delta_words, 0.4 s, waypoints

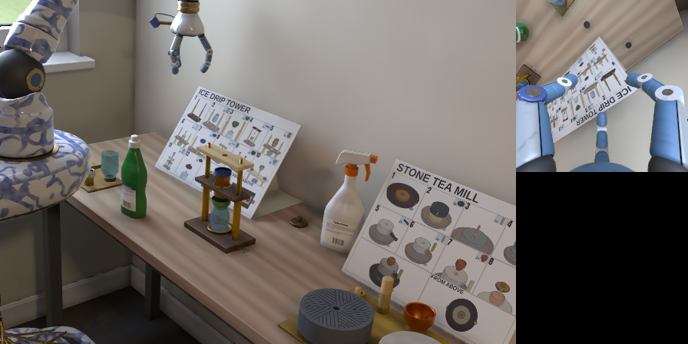R -164 439 1827, 0 100 -2, 48 1 88, 81, tips 0 -48 147, 42 24 146, -42 24 147. Base. Camera 1441, 3 37 93, 100 -8 0

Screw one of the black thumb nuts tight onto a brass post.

R left 30 down 44 away 80 tipaway 1 ccw 4 open 1t500500500i501500500m500500500 B500500500
